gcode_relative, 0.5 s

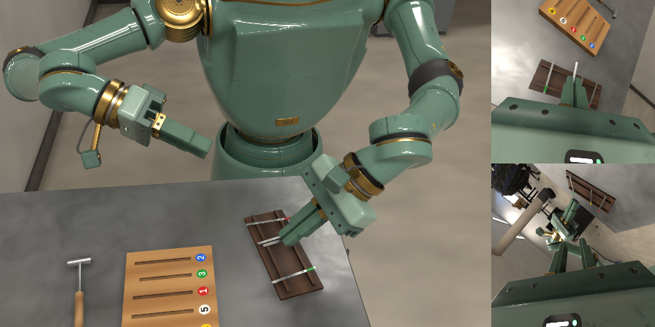R 569 -256 966, 38 84 -39, -64 -7 -77, 24. L 664 -143 855, -3 -68 -74, -94 -23 24, 3. Camera 1156 -315 1417, -76 16 -63, 21 98 0

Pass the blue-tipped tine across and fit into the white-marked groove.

T1 G91 G1 X8.1 Y7.6 Z-10.3 A1.3 B-6.9 C-2.3 S24.0
T2 G91 G1 X-3.8 Y0.2 Z22.3 A-9.1 B16.2 C7.8 S0.0
